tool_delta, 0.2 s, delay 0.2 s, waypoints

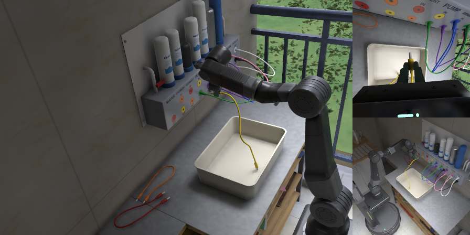R 75 766 1227, -3 91 41, 39 -36 85, 12. Base. Camera 1992, -8 58 81, 99 13 0

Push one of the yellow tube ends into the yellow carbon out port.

R554442569533520529488 B500501500
